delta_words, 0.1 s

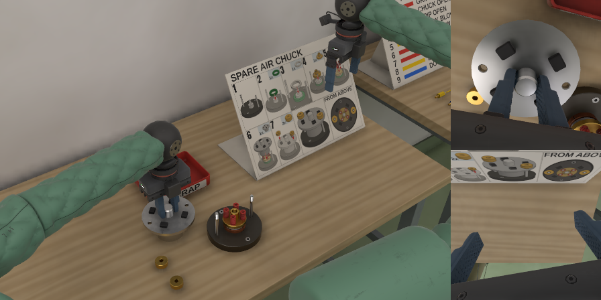R 304 741 1201, 0 100 0, 67 0 75, 110. L -142 909 883, 0 100 0, 82 0 57, 25. Camera 986, 0 64 77, 100 1 0

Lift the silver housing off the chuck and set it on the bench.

R right 0 tipaway 0 L up 1 tipaway 0 open 15
